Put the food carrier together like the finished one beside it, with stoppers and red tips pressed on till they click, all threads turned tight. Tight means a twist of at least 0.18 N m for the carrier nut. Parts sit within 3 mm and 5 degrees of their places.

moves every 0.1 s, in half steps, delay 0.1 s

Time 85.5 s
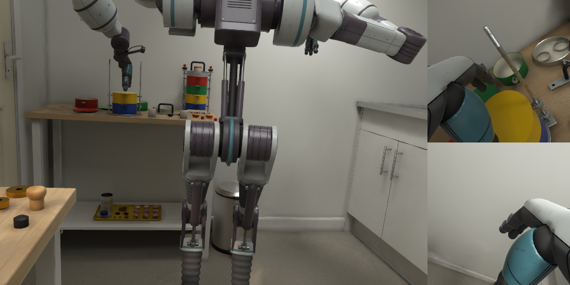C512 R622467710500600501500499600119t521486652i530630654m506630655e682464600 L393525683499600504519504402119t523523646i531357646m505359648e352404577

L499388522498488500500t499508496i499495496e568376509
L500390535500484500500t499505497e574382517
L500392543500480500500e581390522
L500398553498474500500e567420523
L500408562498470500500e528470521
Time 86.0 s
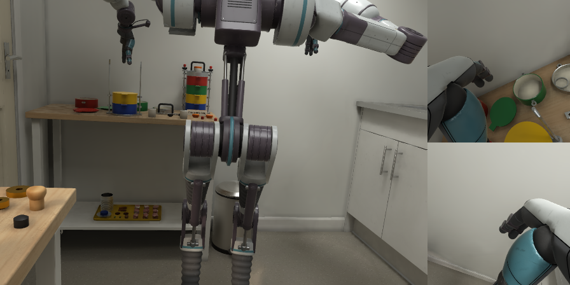C512 R622467710500600501500499600119t521486652i530630654m506630655e682464599 L393496691499600503532503405119t521533641i530351641m506351642e369373579

L501442570498466500500e499512539
L498484573498462500500e498522571
L498534573498462500500e487548595
L500562572500466500500e490554606
L500586564500468500500
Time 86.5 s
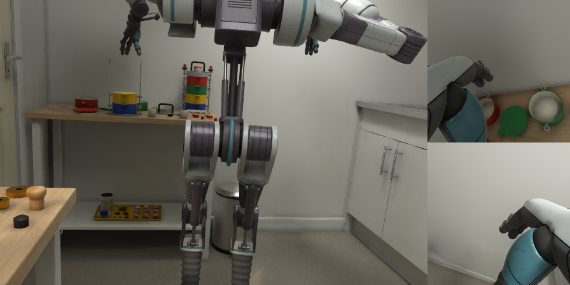C512 R622467710501600501500499600119t521486652i530630654m506630655e682464600 L394492710499600500563501422119t521533641i530351641m506351642e372376599

L500592562502468502500
L503598560502468502500
L503600560502468502500e544546623
L500602562500468500500e551550620
L500602562500468500500
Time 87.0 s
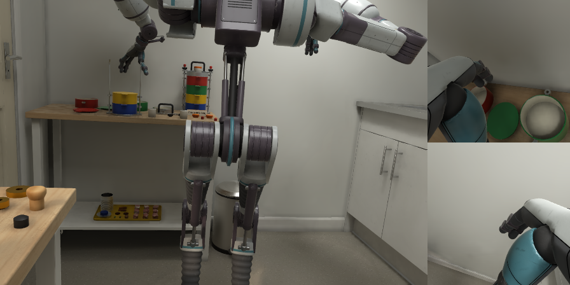C512 R622467710501600501500499600119t521486652i530630654m506630655e682464600 L394517726498600499582501443119t521533641i530351641m506351642e382387631

L500598562502470502500e531584597
L501596558502470502500e518600582
L500584547502474500500e507598561
L499566531502484500500e494584536
L499540514502492500500e490556516
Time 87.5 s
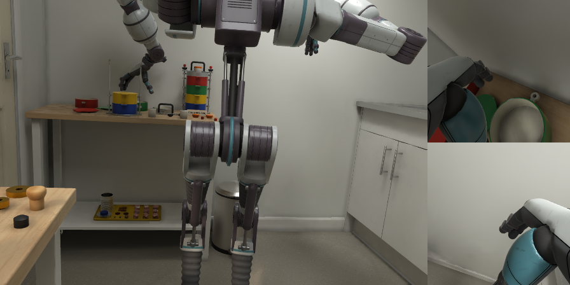C512 R622467710500600501500499600119t521486652i530630654m506630655e682464600 L395538739498600498593501464119t521533641i530351641m506351642e387406649

L497518503e493526505
hold
hold
L500504500i500502501
L500522500t501496502i500506504m500504503e492522500
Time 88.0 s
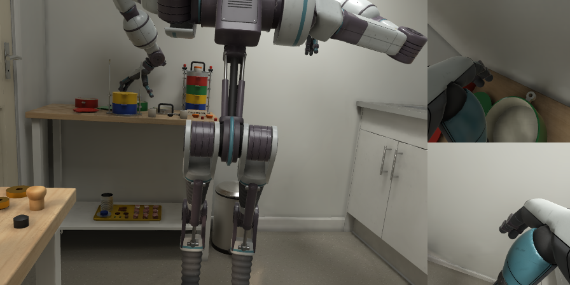C512 R622467709500600501500499600119t521486652i530630654m506630655e682464599 L394542740498600499594502466119t521533641i530351641m506351642e386413651

L500544500502500502500t501492505i500509507m500507506e485548503
L500554498t500489507i500508506m500510508e490552508
L500548500503502503500t500491506i500506504m500505504e501536513
L502530500i500505502m500506503e506516510
Lt500501499i500505502m500502500
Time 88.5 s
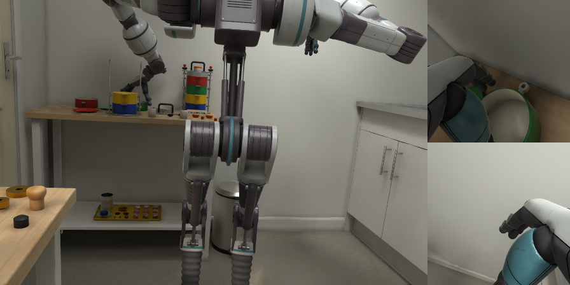C512 R622467710500600501500499600119t521486652i530630654m506630655e682464599 L394552740496600500594504465119t521522648i530361648m506359649e385422652

Lt500494500i500512504m500508502
Lt500502499i500500501m500502501
Lt500499501i500498500m500500501
Lt500498502i500498500m500501502
Lt500493504i500506503m500506504
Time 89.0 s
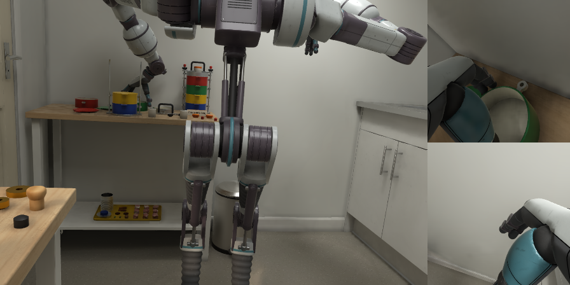C512 R622467710500600501500499600119t521486652i530630654m506630655e682465600 L394552740496600500594504465119t521520648i530365651m506364651e385422653

Lt500490505i500509504m500509504
Lt500489504i500511503m500511502
Lt501500500i500511501m500511500
L498502500t501500500i500502501m500499500
Lt500491503i500505502m500499501
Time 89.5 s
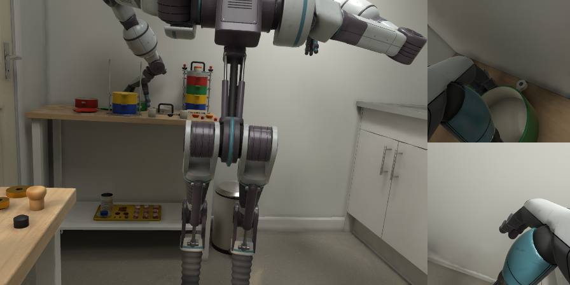C512 R622467710500600501500499600119t521486652i530630654m506630655e682465600 L394553740496600500594504465119t522515651i530376654m506376654e385422653

Lt500478505i500508503m500502501
Lt500473505i500516503m500507500
Li499517503m500506500
Lt500475504i499522503m500509500
hold
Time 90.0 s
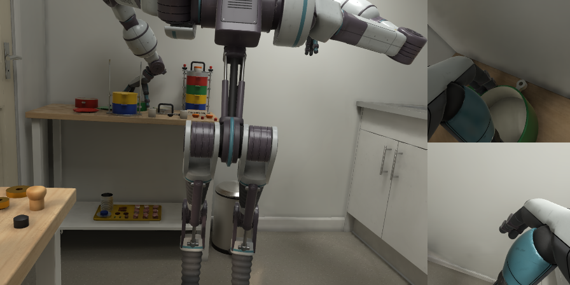C512 R622467710500600501500499600119t521486652i530630654m506630655e682465600 L394552740496600500594504465115t521510653i530374654m506375655e385422653

hold
L500500500
L500496500i499518503e495504497
L500488500e484508488
L500468498e475500476
L499448494500504500500e472486469
